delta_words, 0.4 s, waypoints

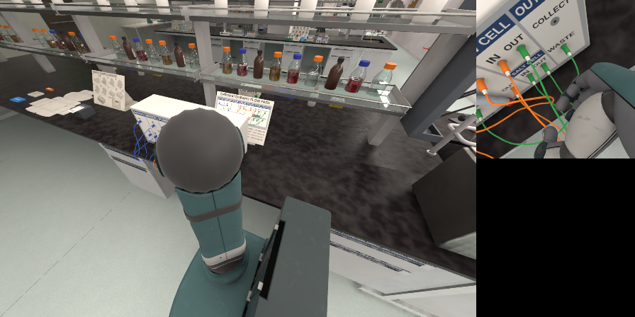R -206 527 545, -73 50 47, 66 70 28, 14, tips 17 26 107, 17 67 108, 6 43 74. Base. Head -66 46. Camera 1559, 0 72 70, 100 0 0

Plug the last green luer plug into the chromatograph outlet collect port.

R left 40 down 6 near 36 tipaway 8 ccw 23 tipright 11 open 1t500499500i500501500m500500499 B500500500 E501500
